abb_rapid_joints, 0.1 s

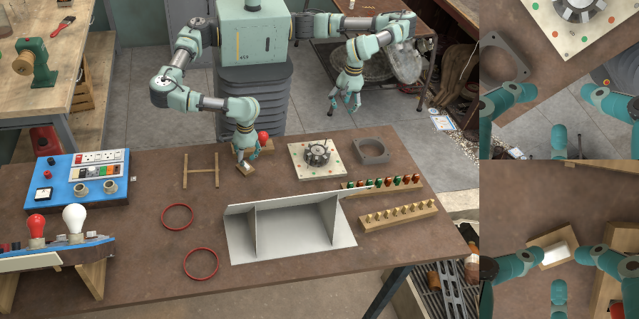R joints 88 28 -95 103 -125 102 71, 479 -97 865, 0 0 -100, -89 45 0, 36, tips 0 -26 147, 23 13 146, -23 13 147. L joints 114 60 -102 122 -112 113 -71, 393 292 1005, -1 1 -100, -10 -100 -1, 50, tips 0 33 147, 29 -16 147, -28 -16 146. Torso joints 322. Base. Camera 1438 -265 1903, -67 11 -73, 15 99 1
T_ROB_R: MoveAbsJ [87.7,27.6,-94.9,103.2,-125.3,102.0,70.9], vmax, fine, tool0;
T_ROB_R: g_MoveTo 36.0;
T_ROB_R: Set_thumb [0.0,-25.7,146.8];
T_ROB_R: Set_index [22.6,13.0,146.2];
T_ROB_R: Set_middle [-22.8,13.0,146.5];
T_ROB_L: MoveAbsJ [114.5,60.1,-101.7,122.5,-111.6,113.0,-71.4], vmax, fine, tool0;
T_ROB_L: g_MoveTo 49.7;
T_ROB_L: Set_thumb [0.0,33.0,146.8];
T_ROB_L: Set_index [28.6,-16.5,147.0];
T_ROB_L: Set_middle [-28.2,-16.3,146.3];
Set_torso [322.5];
Set_base [0.0,0.0,0.0];

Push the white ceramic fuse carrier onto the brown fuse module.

T_ROB_R: MoveAbsJ [87.5,27.6,-94.9,103.4,-125.6,101.7,71.1], vmax, fine, tool0;
T_ROB_R: g_MoveTo 36.1;
T_ROB_R: Set_thumb [0.0,-25.8,146.8];
T_ROB_R: Set_index [22.6,13.1,146.2];
T_ROB_R: Set_middle [-22.9,13.1,146.5];
T_ROB_L: MoveAbsJ [114.5,60.2,-101.7,122.4,-111.6,113.0,-71.5], vmax, fine, tool0;
T_ROB_L: g_MoveTo 49.4;
T_ROB_L: Set_thumb [0.0,32.8,147.0];
T_ROB_L: Set_index [28.0,-16.0,146.8];
T_ROB_L: Set_middle [-28.0,-16.2,146.9];
